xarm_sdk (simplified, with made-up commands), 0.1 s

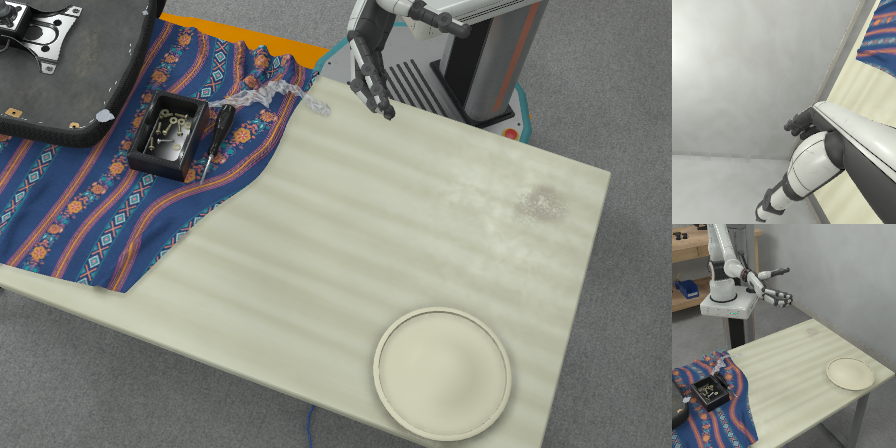R 366 446 445, -22 97 5, 87 22 -43, 136, tips 21 -15 175, 30 148 177, 6 149 178, -18 150 173, -40 147 146. Camera 899 1139 1563, -24 -39 -89, -91 42 6
arm.set_servo_cartesian([365.6, 445.6, 445.2, -83.7, -64.1, 7.0])
arm.set_gripper_position(850)
arm.move_thumb(21.2, -15.5, 175.3)
arm.move_index(29.9, 148.4, 177.0)
arm.move_middle(5.6, 149.1, 178.0)
arm.move_ring(-17.8, 149.7, 172.7)
arm.move_little(-39.9, 147.0, 145.9)

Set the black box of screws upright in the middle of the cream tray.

arm.set_servo_cartesian([373.3, 443.3, 436.1, -87.0, -64.0, 9.5])
arm.set_gripper_position(840)
arm.move_thumb(21.2, -6.5, 177.3)
arm.move_index(30.0, 144.4, 178.0)
arm.move_middle(5.6, 146.1, 177.9)
arm.move_ring(-17.8, 145.7, 172.7)
arm.move_little(-39.9, 144.0, 146.9)
